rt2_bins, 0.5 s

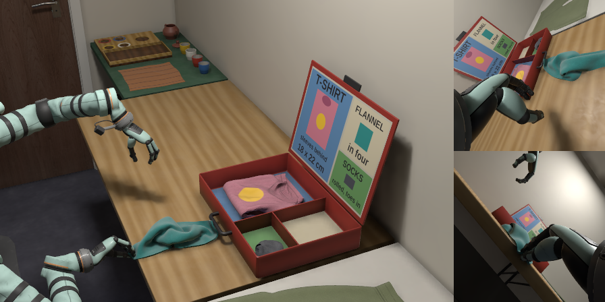R 511 -110 786, 78 0 -62, 61 14 78, 0, tips 12 34 106, 18 43 106, 1 43 106. L 623 102 948, 0 0 -100, -82 57 0, 35, tips 13 -16 105, 18 -63 105, 4 -63 105. Base. Camera 291 -1420 1882, 32 80 -51, 92 -38 -2

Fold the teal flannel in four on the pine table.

0 129 128 133 128 128 128 255 128 128 128 128 128 128 128 128 128 128 128 128 128 128 128 145 128 128 128 128 128 128 128 128 128 128 128 128
